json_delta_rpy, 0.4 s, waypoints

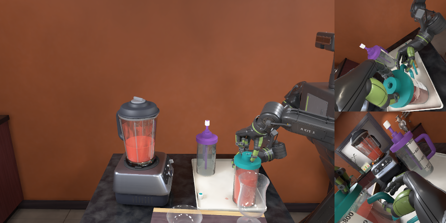R 476 164 1029, 56 81 -17, 82 -57 1, 21, tips 15 28 124, 24 64 125, 6 65 126, -10 40 66, -21 39 59. L 482 250 1126, 10 1 -99, -20 98 -1, 36, tips 16 -21 124, 23 -72 126, 6 -72 125, -10 -43 56, -22 -42 51. Base. Camera 815 1151 1604, -4 -95 -31, -100 4 -1

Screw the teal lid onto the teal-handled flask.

{"right": {"position": {"x": 0.4, "y": -0.7, "z": -0.5}, "grip": 0.18, "thumb": {"thumb_x": -1.0, "thumb_y": 3.6, "thumb_z": 0.0}, "index": {"index_x": 0.0, "index_y": -0.1, "index_z": 0.3}, "middle": {"middle_x": 0.0, "middle_y": 0.7, "middle_z": -0.2}, "ring": {"ring_x": -0.1, "ring_y": 0.1, "ring_z": 0.3}, "little": {"little_x": -0.5, "little_y": -0.1, "little_z": -0.4}}, "left": {"position": {"x": -0.1, "y": 0.0, "z": -1.6}, "rotation": {"roll": -0.2, "pitch": -0.4, "yaw": -37.7}, "grip": 0.22, "thumb": {"thumb_x": -1.0, "thumb_y": -14.0, "thumb_z": -2.9}, "index": {"index_x": -0.8, "index_y": 8.5, "index_z": -1.6}, "middle": {"middle_x": 0.0, "middle_y": 7.4, "middle_z": -2.2}, "ring": {"ring_x": -0.4, "ring_y": 0.5, "ring_z": -0.3}, "little": {"little_x": 0.4, "little_y": 0.0, "little_z": -0.1}}, "base": {"forward": 0.0, "left": 0.1, "turn_left": 0.0}}
